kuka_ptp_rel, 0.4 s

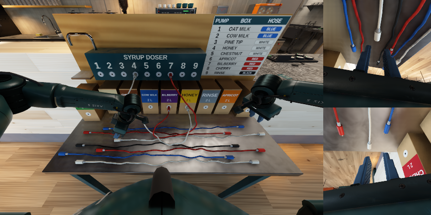R joints 114 66 -123 109 -113 88 -68, 457 -434 943, 18 -47 -86, 93 36 -1, 26. L joints 95 31 -112 108 -100 98 -16, 416 208 876, 3 49 -87, -100 5 -1, 26. Torso joints 367. Base. Head 0 41. Camera 113 0 1303, 75 0 -66, 0 -100 0

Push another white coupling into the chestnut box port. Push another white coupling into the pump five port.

R: PTP_REL {A1 -9.34, A2 1.96, A3 0.74, A4 -11.73, A5 -2.81, A6 -5.96, A7 1.10}
L: PTP_REL {A1 -2.30, A2 -0.10, A3 -0.33, A4 -4.21, A5 0.87, A6 -0.57, A7 3.46}
